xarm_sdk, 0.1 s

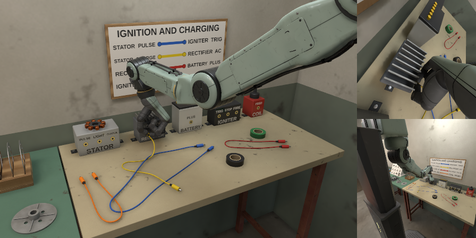R 713 121 38, -1 43 -90, -25 -88 -41, 0, tips 22 45 127, 25 68 130, 8 54 76, -13 52 68. Base. Camera -187 502 562, 79 -45 -42, -49 -87 1
arm.set_servo_cartesian([713.2, 120.5, 37.7, -155.4, 6.8, -12.5])
arm.set_gripper_position(0)
arm.move_thumb(21.6, 44.9, 127.2)
arm.move_index(24.6, 68.0, 130.4)
arm.move_middle(8.1, 53.6, 75.6)
arm.move_ring(-13.4, 51.5, 67.5)
base.move(0.0, 0.0, 0.0)

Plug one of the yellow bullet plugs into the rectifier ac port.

arm.set_servo_cartesian([721.6, 120.1, 38.6, -155.5, 6.8, -13.0])
arm.set_gripper_position(3)
arm.move_thumb(26.2, 67.6, 112.5)
arm.move_index(29.8, 44.6, 113.2)
arm.move_middle(8.1, 53.6, 75.5)
arm.move_ring(-13.4, 51.6, 67.6)
